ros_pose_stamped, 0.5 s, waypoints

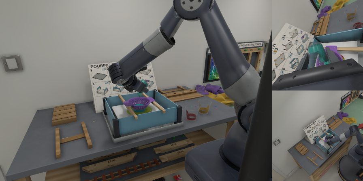R 499 207 182, 60 -61 -51, -80 -48 -36, 58. Base. Camera -238 467 443, 90 -28 -34, -31 -95 -4
pose: {position: {x: 0.4986, y: 0.2074, z: 0.1816}, orientation: {x: 0.710, y: -0.502, z: 0.486, w: 0.089}}
gripper: {position: 0.0581}
base: {forward: 0.0000, left: 0.0000, turn_left: 0.000}

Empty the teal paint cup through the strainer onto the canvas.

pose: {position: {x: 0.4986, y: 0.2076, z: 0.1816}, orientation: {x: 0.710, y: -0.502, z: 0.486, w: 0.089}}
gripper: {position: 0.0559}
base: {forward: 0.0000, left: -0.0002, turn_left: 0.000}
